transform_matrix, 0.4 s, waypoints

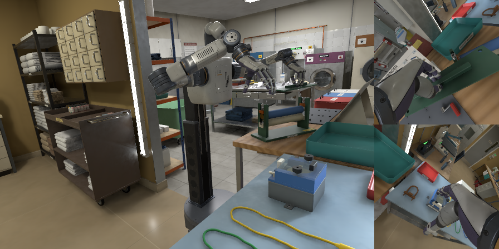R 518 -339 325, 0 0 -100, 100 0 0, 96, tips 15 -12 123, 21 106 124, 4 106 125, -13 107 122, -28 104 102. L 443 367 267, 0 -2 -100, -95 31 -1, 9, tips 15 -35 124, 24 -59 126, 6 -59 125, -10 -42 56, -22 -42 51. Base. Camera 912 -1178 444, -66 70 -26, 74 67 -8
right matrix: 0.001 1.000 0.000 0.518 1.000 -0.001 -0.001 -0.339 -0.001 0.000 -1.000 0.325; gripper: 0.096; thumb: 0.015 -0.012 0.123; index: 0.021 0.106 0.124; middle: 0.004 0.106 0.125; ring: -0.013 0.107 0.122; little: -0.028 0.104 0.102
left matrix: -0.308 -0.951 0.005 0.443 -0.951 0.308 -0.024 0.367 0.021 -0.012 -1.000 0.267; gripper: 0.009; thumb: 0.015 -0.035 0.124; index: 0.024 -0.059 0.126; middle: 0.006 -0.059 0.125; ring: -0.010 -0.042 0.056; little: -0.022 -0.042 0.051
base: 0.000 0.000 0.000

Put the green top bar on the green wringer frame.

right matrix: 0.001 1.000 0.000 0.518 1.000 -0.001 0.000 -0.340 0.000 0.000 -1.000 0.325
left matrix: -0.412 -0.911 0.003 0.451 -0.911 0.411 -0.034 0.213 0.029 -0.017 -0.999 0.268; gripper: 0.000; thumb: 0.023 -0.082 0.092; index: 0.018 -0.030 0.111; middle: 0.004 -0.035 0.110; ring: -0.011 -0.042 0.056; little: -0.021 -0.041 0.051
